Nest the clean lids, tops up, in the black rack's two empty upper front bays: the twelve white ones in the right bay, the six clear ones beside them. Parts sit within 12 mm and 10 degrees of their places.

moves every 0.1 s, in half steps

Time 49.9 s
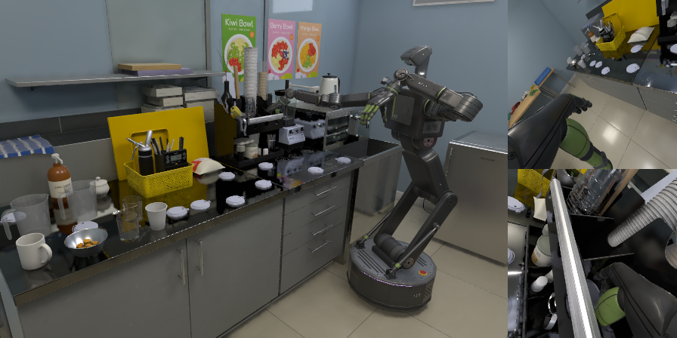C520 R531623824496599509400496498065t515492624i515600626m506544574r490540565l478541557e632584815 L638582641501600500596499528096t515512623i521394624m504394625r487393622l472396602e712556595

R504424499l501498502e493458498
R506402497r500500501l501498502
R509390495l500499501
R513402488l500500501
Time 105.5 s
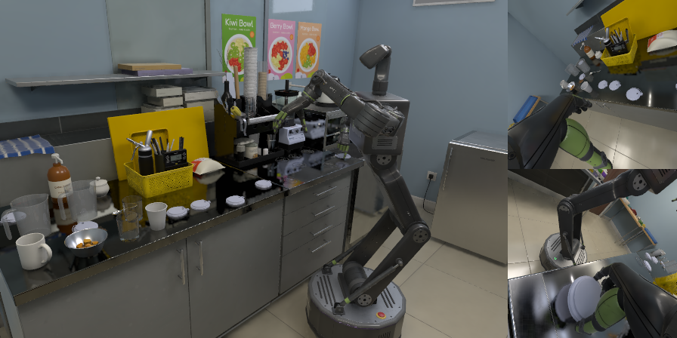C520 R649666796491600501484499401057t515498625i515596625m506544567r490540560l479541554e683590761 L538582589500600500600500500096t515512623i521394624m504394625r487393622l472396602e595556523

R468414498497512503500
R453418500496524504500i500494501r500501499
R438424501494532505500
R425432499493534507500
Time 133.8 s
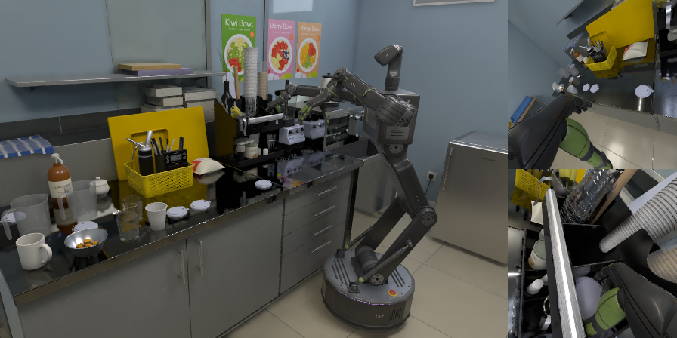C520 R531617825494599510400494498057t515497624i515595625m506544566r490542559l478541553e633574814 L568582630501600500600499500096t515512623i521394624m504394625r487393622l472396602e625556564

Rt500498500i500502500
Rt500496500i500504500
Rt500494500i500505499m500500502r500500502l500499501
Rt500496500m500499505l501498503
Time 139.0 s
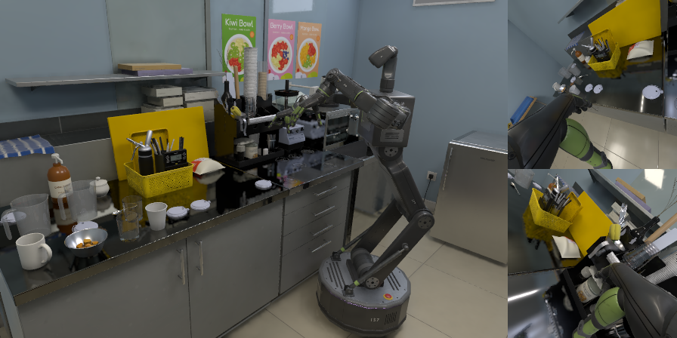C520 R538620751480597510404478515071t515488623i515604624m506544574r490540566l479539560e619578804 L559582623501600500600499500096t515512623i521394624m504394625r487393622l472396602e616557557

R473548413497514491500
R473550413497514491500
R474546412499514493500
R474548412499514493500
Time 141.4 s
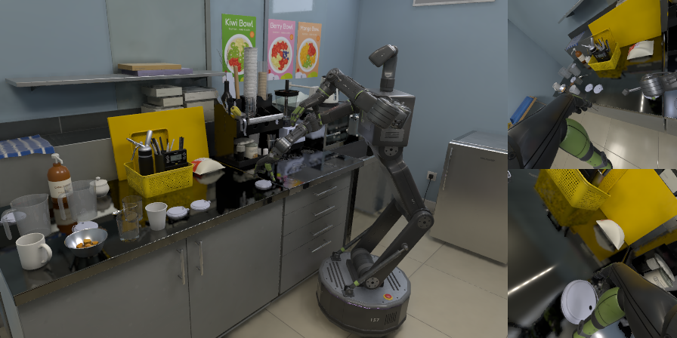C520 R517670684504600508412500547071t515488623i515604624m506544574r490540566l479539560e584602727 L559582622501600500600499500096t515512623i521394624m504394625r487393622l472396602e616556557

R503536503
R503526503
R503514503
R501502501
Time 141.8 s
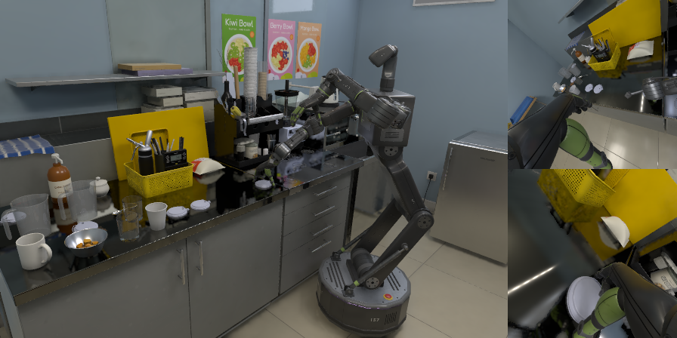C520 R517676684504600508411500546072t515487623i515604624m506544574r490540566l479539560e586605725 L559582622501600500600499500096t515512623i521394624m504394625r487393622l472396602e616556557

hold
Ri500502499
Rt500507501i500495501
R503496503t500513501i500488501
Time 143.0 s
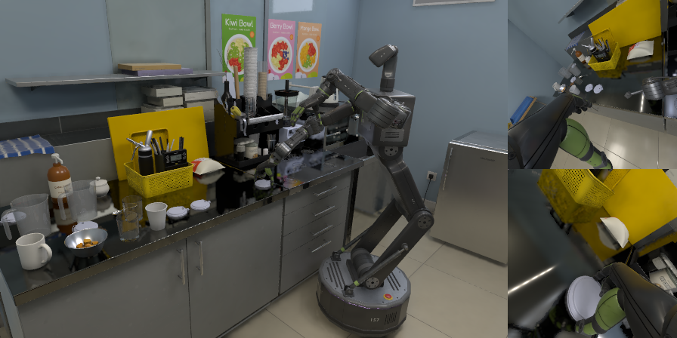C520 R517675684504600509411499546056t515499624i515596626m506544571r490540562l479539556e586605725 L559582622501600500600499500096t515512623i521394624m504394625r487393622l472396602e616556557

R504442510m500500497
R511420523499498501500m500500497r500501498l500501498e482466553
R519410543500494503500e484462582
R526414563501490504500e492464599
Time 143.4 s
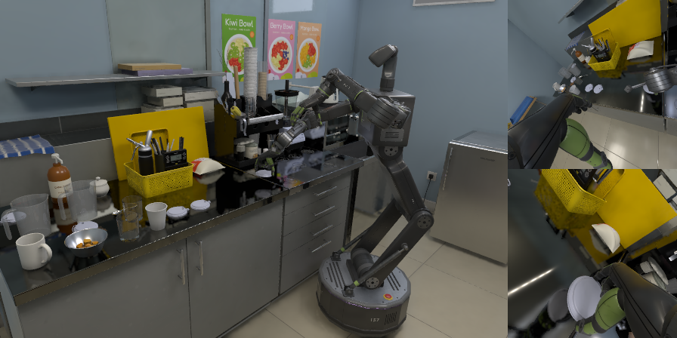C520 R518660688502600509411497545056t515499624i515596626m506544567r490541560l479541554e583598737 L559582622501600500600499500096t515512623i521394624m504394625r487393622l472396602e616556557

R533428579501488507500
R537438589501488507500
R538446593501488507500
R537448594501488507500e534472606
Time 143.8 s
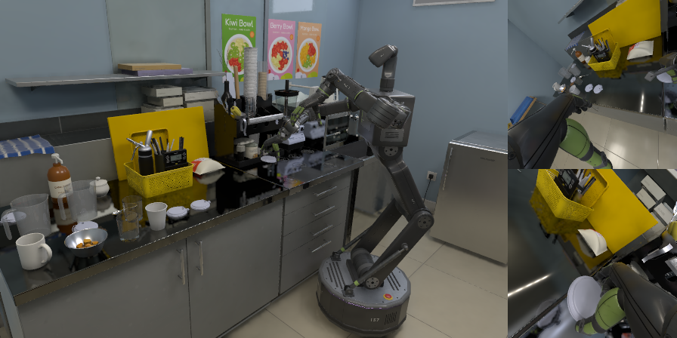C520 R525646706495599510407492536056t515499624i515596626m506544567r490541559l479541553e586593762 L559582623501600500600499500096t515512623i521394624m504394625r487393622l472396602e616556557

R537450594503486506500e542468603
R538450593503486506500e551468598
R538450593501488507500e562468598
R537450594501488507500e571468593
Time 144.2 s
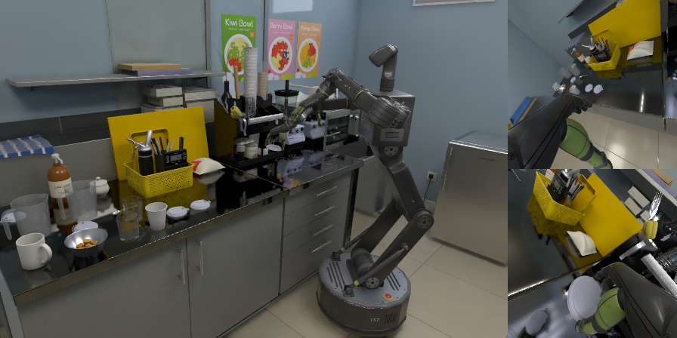C520 R533635727488599510405486527056t515499624i515596626m506544567r490541559l479541553e597586784 L559582623501600500600499500096t515512623i521394624m504394625r487393622l472396602e616556557

R537450594501488507500e580466587
R537448592501488507500
R537448592503486509500
R537450592503486509500
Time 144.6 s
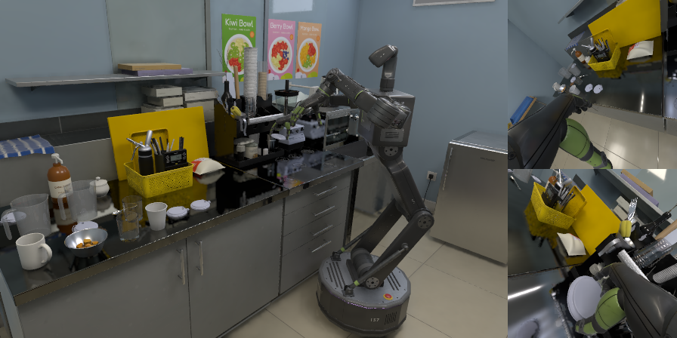C520 R540625747481598510404480517056t515499624i515596626m506544567r490541559l479541553e617579802 L559582623501600500600499500096t515512623i521394624m504394625r487393622l472396602e616557557

R537450592501488507500
R537448592501488507500
R538448593501488507500
R538450593501488507500
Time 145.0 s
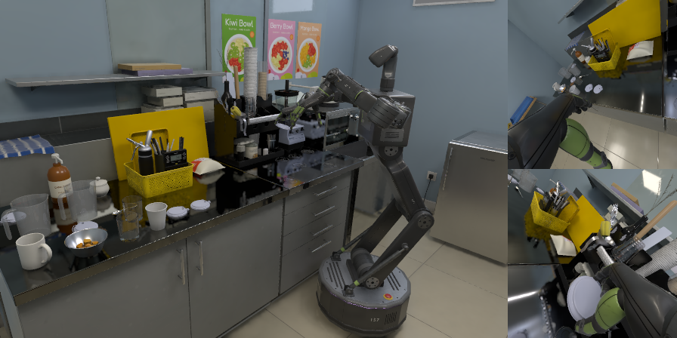C520 R548614767475596509404475508056t515499624i515596626m506544567r490541559l479541553e642573812 L559582623501600500600499500096t515512623i521394624m504394625r487393622l472396602e616557557

R537450592503488509500
R534450592503486509500
R526450594503486509500
R513452598501488507500
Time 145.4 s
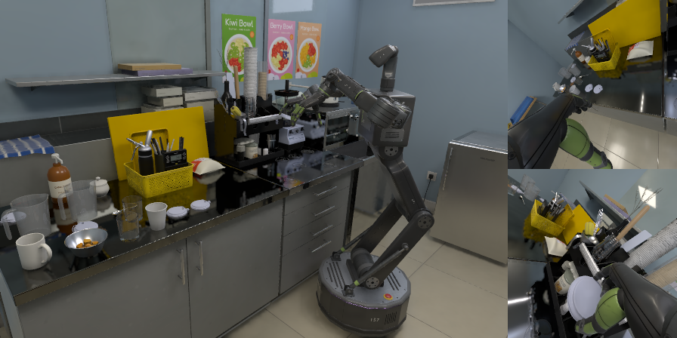C520 R554603787468595508405468498056t515499624i515596626m506544567r490541559l479541553e664569813 L559582623501600500600499500096t515512623i521394624m504394625r487393622l472396602e616557557

R489460599502492496500
R466468595503498486500
R444476586503502480500
R430482580503504477500
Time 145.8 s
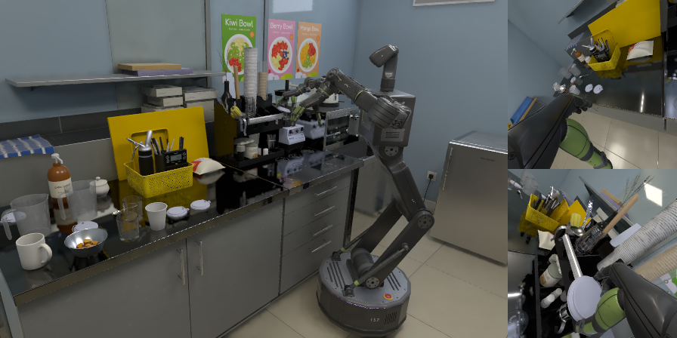C520 R548597808476597508403476495056t515499624i515596626m506544567r490541559l479541553e657569814 L559582623500600500600500500096t515512623i521394624m504394625r487393622l472396602e616557557

R424486574503504477500e383504490 Le500500500
R429488567503502480500
R448488549505502485500
R469494532503502489500
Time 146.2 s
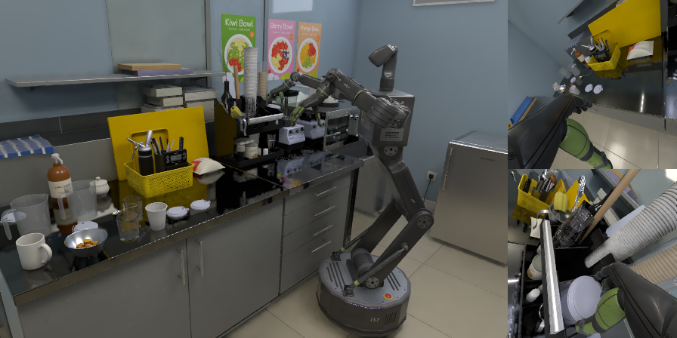C520 R533595823490599509400491496056t515499624i515596626m506544567r490541559l479541553e634569810 L559582623501600500600499500096t515512623i521394624m504394625r487393622l472396602e616557557

R487494515
hold
R503498497503502500500
hold
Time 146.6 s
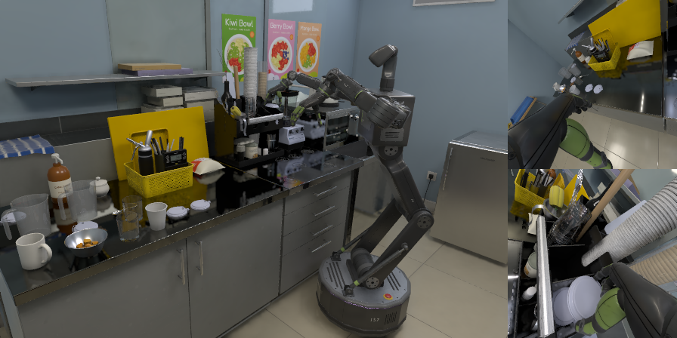C520 R531594825493599510400493497056t515499624i515596626m506544567r490541559l479541553e630569809 L559582623500600500600500500096t515512623i521394624m504394625r487393622l472396602e616556557

hold
hold
hold
hold
R500496497
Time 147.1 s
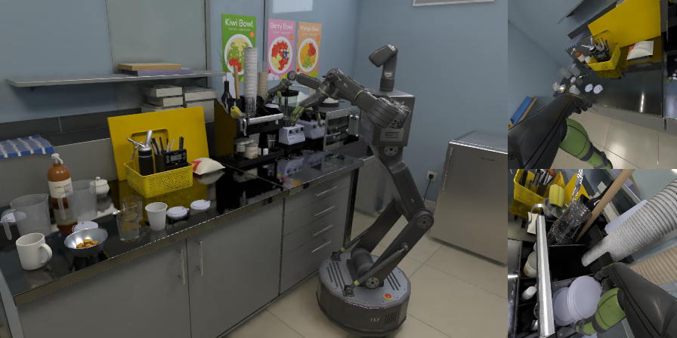C520 R531595825493599511400493498056t515499624i515596626m506544567r490541559l479541553e630569809 L559582623501600500600499500096t515512623i521394624m504394625r487393622l472396602e616556557

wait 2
R503496497
hold
R504500496
R506504495
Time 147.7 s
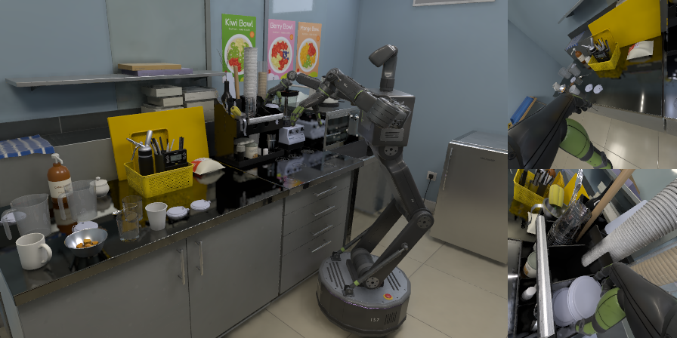C520 R531595825493599511400493498056t515499624i515596626m506544567r490541559l479541553e630569809 L559582623501600500600499500096t515512623i521394624m504394625r487393622l472396602e616556557

R506514495
R504524496501500501500
R502532496
R500540497500500500500
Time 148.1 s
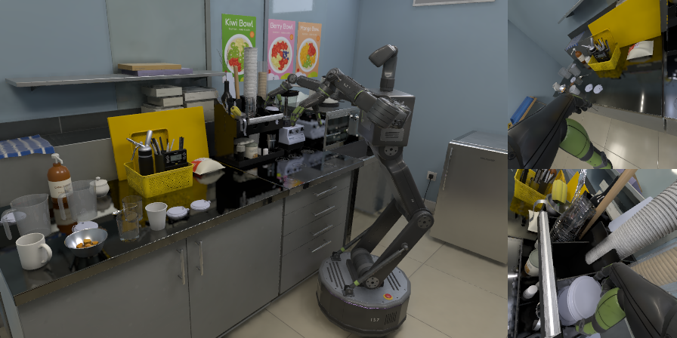C520 R531600824492599511400493497056t515499624i515596626m506544567r490541559l479541553e632570810 L559582623501600500600499500096t515512623i521394624m504394625r487393622l472396602e616556557

R500548500499500499500
R500558500497500497500
R500554500
R501538499499500499500
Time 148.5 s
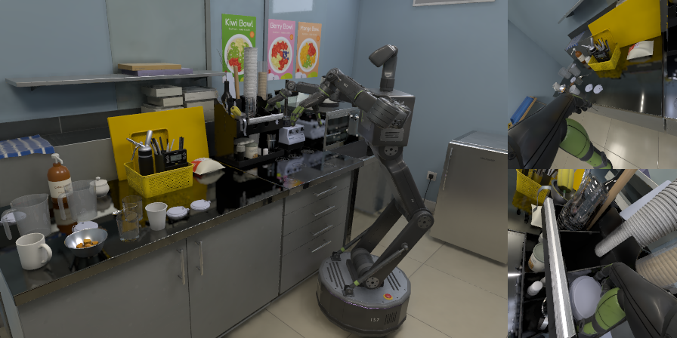C520 R531612825494599510400494497056t515499624i515596626m506544567r490541559l479541553e632573810 L559582623501600500600499500096t515512623i521394624m504394625r487393622l472396602e616557557

R504520499
R503506497
hold
hold
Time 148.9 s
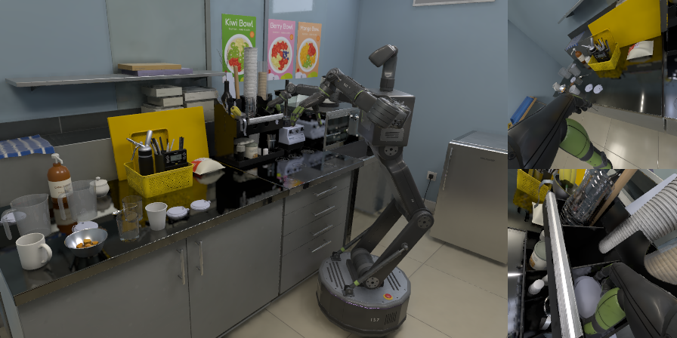C520 R531615825494599509400495498056t515499624i515596626m506544567r490541559l479541553e632574810 L559582623501600500600499500096t515512623i521394624m504394625r487393622l472396602e616557557

hold
Rt500504500i500495501
Rt500501500i500498500
R503494497t500499500i500501500
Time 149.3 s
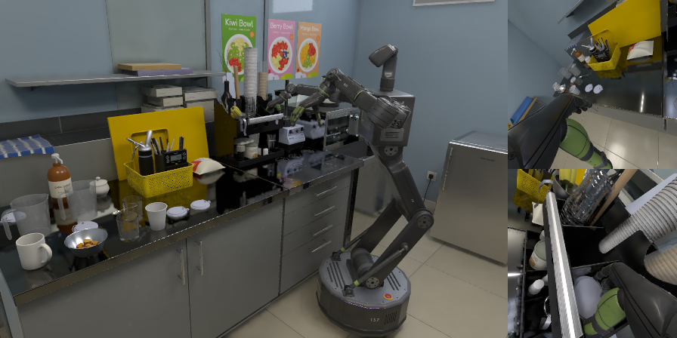C520 R531615825495599509400495498057t515498624i515596626m506544567r490541559l479541553e632574810 L559582623501600500600499500096t515512623i521394624m504394625r487393622l472396602e616557557

Rt500497500i500504500
Rt500495500i500505499
Rt500495500m500500503r500500502l500499502
Rm500500505r500500503l500498503
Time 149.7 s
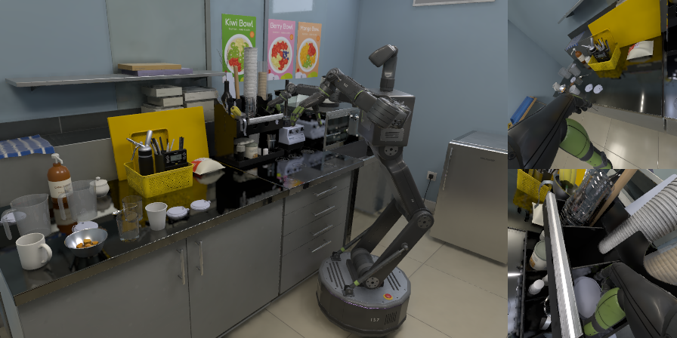C520 R531615825494599509400495498063t515493624i515599626m506544567r490541560l479541554e632574810 L559582623501600500600499500096t515512623i521394624m504394625r487393622l472396602e616556557

Rm500500506r500500504l500498503
Ri500504499r500501503l501499503
R501496499m500500503r500500502
Rr500500502
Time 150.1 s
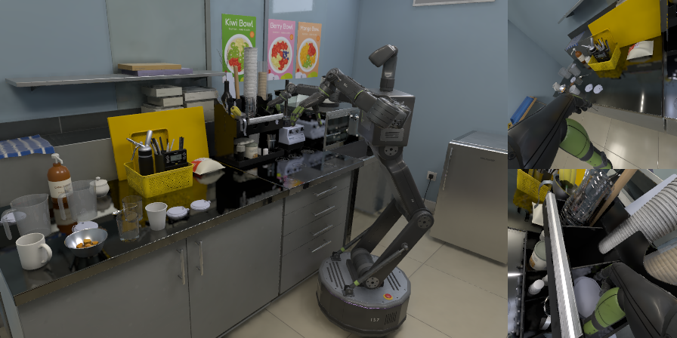C520 R531615825495599509400495498065t515493624i515600625m506544573r490541564l479539558e632574810 L559582623501600500600499500096t515512623i521394624m504394625r487393622l472396602e616556557

R503494497l500500501
R503488497r500499501l500500501
R503466497r500499501
R503444497t500499500
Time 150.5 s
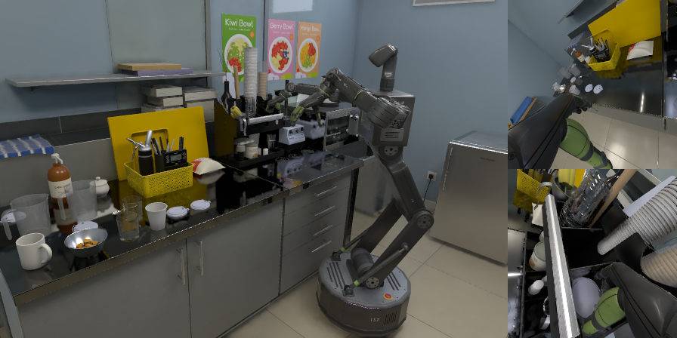C520 R531612825495599509400495498065t515493624i515602625m506544574r490540565l479539559e632573810 L559582623501600500600499500096t515512623i521394624m504394625r487393622l472396602e616557557

R506418495
R515408486500498503500
R541430462500498511500
R565468438499498520500
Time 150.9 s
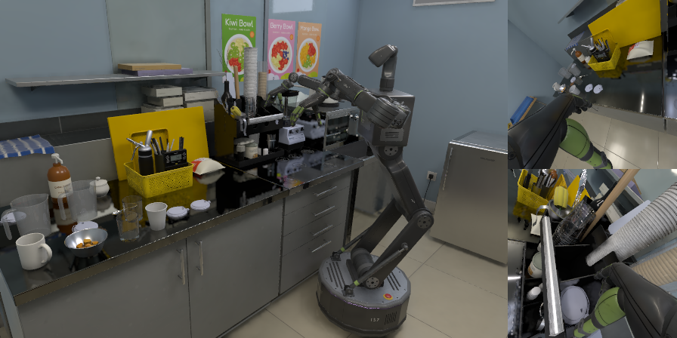C520 R534596821491599509400491497066t516492624i515602625m506544574r490540566l479539559e636570811 L559582623501600500600499500096t515512623i521394624m504394625r487393622l472396602e616556557

R580494424499496523500
R582504420498496521500
R579510420498496521500e610490503
R571512424498496521500e599494497
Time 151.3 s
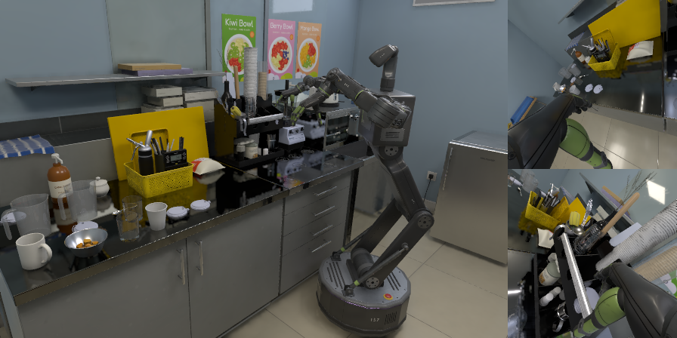C520 R551596805474596509404474495066t515492624i515602625m506544574r490540566l479539559e661569813 L559582623500600500600500500096t515512623i521394624m504394625r487393622l472396602e616557557

R555508442498496516500
R537504460497496508500
R519504479497498503500
hold
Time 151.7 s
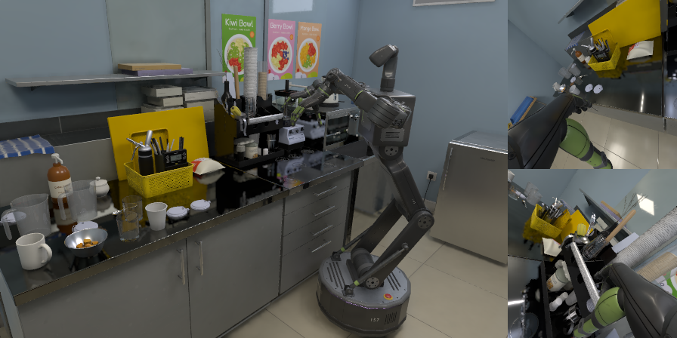C520 R559597796466594507406466493066t515492624i515602625m506544574r490540566l479539559e672568812 L559582623501600500600499500096t515512623i521394624m504394625r487393622l472396602e616557557

hold
hold
hold
hold
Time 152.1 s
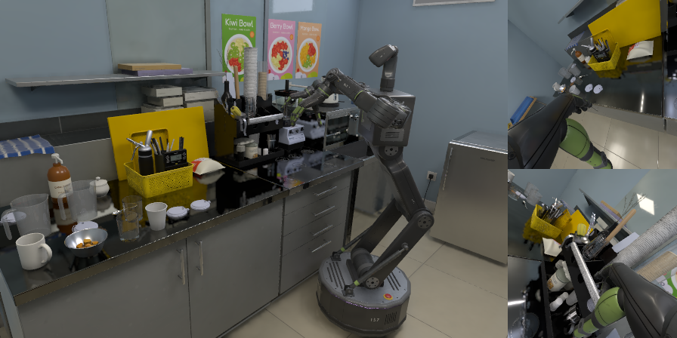C520 R559597796466594507406467493066t515492624i515602625m506544574r490540566l479539559e672568812 L559582623501600500600499500096t515512623i521394624m504394625r487393622l472396602e616557557

B502502501
B506507502
B512514504
B519521506
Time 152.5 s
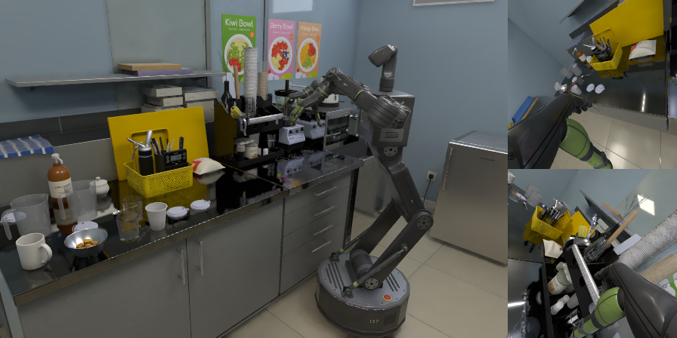C520 R555597792466594506406466493066t515492624i515602625m506544574r490540566l479539559e669568809 L557581619500600500600500501096t515512623i521394624m504394625r487393622l472396602e614557554

B525529508
B531535509
B535540511
B539544512
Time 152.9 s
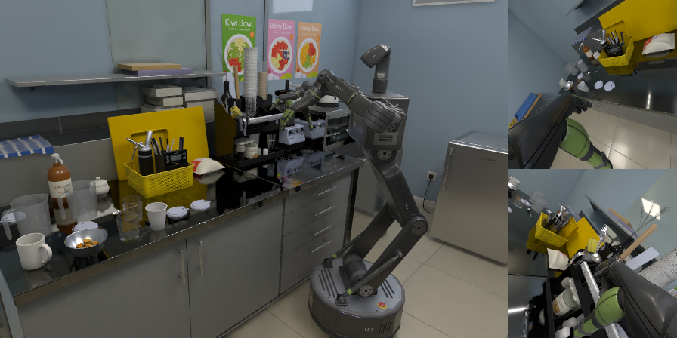C520 R537597772466594505406466489066t515492624i515602625m506544574r490540566l479539559e652568795 L544582599500600500600500504096t515512623i521394624m504394625r487393622l472396602e606557538

B542548513
B544550514
B544552514
B544552514
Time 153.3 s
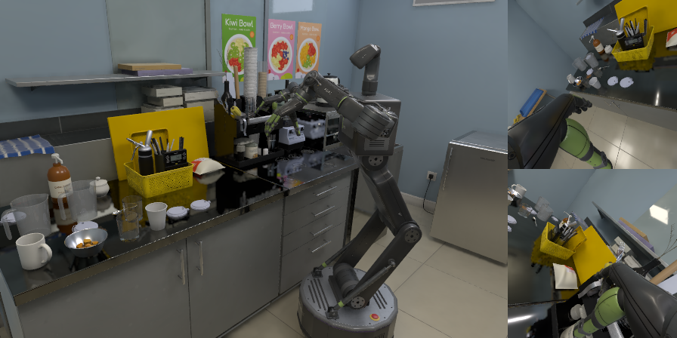C520 R514598745466594504407467486066t515492624i515602625m506544574r490540566l479539559e628568773 L528582572501600500600499508096t515512623i521394624m504394625r487393622l472396602e592557514

B544551514
B542548514
B539545512
B536540511
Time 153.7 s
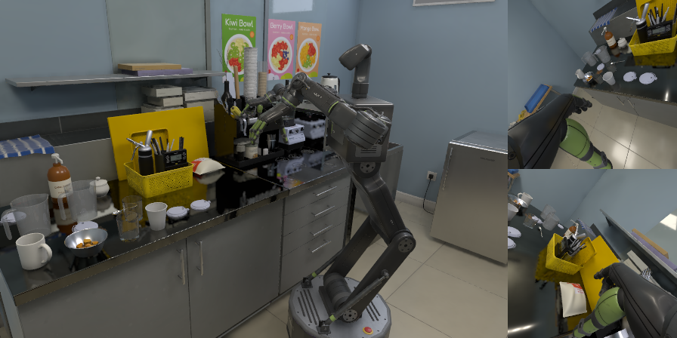C520 R493597718466594503407467482066t515492624i515602625m506544574r490540566l479539559e607568750 L514582545501600500599499512096t515512623i521394624m504394625r487393622l472396602e581557490

B531535510
B526529508
B520523506
B514516504
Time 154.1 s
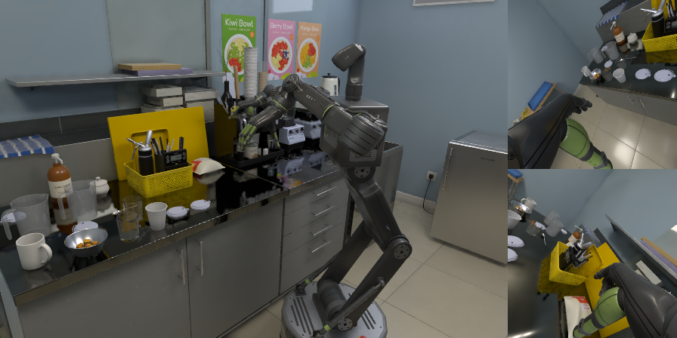C520 R482597702466594502408467480066t515492624i515602625m506544574r490540566l479539559e593568735 L507582530501600501599499514096t515512623i521394624m504394625r487393622l472396602e574557475

B507509503
hold
R504498507499500501500
hold
